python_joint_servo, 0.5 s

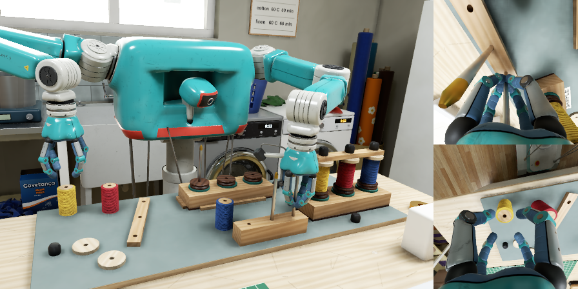R joints 56 97 -62 137 91 -76 19, 300 -368 124, 0 0 -100, 81 58 0, 50, tips 0 -32 123, 32 0 123, 0 32 123, -32 0 123. L joints 82 27 -74 66 -94 86 -105, 541 96 87, -1 0 -100, -94 -35 1, 2, tips 0 7 123, 7 0 123, 0 -8 123, -8 0 123. Torso joints 485. Base. Camera 1123 -358 422, -88 39 -28, 39 92 5
right.servo_j([0.981, 1.693, -1.081, 2.391, 1.597, -1.329, 0.332])
right.gripper.move(0.050)
right.move_thumb(0.000, -0.032, 0.123)
right.move_index(0.032, 0.000, 0.123)
right.move_middle(0.000, 0.032, 0.123)
right.move_ring(-0.032, 0.000, 0.123)
left.servo_j([1.423, 0.473, -1.288, 1.159, -1.642, 1.496, -1.829])
left.gripper.move(0.002)
left.move_thumb(0.000, 0.007, 0.123)
left.move_index(0.007, 0.000, 0.123)
left.move_middle(0.000, -0.008, 0.123)
left.move_ring(-0.008, 0.000, 0.123)
torso.move(0.485)
base.move(0.000, 0.000, 0.000)

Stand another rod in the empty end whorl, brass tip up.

right.move_ring(-0.032, 0.000, 0.122)
left.servo_j([1.485, 0.522, -1.253, 1.224, -1.591, 1.569, -1.822])
left.gripper.move(0.000)
left.move_thumb(0.000, -0.004, 0.116)
left.move_index(-0.009, 0.000, 0.112)
left.move_middle(0.000, 0.008, 0.113)
left.move_ring(0.009, 0.000, 0.113)
